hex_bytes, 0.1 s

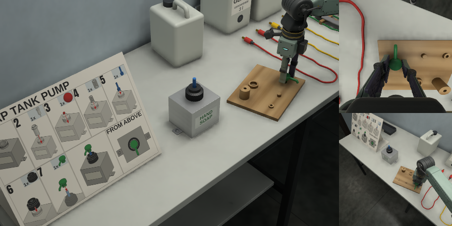R 350 959 1267, 0 100 0, -54 0 -84, 30. Camera 1001, -1 66 75, 100 2 0

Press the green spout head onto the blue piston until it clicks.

800800800800800800D48
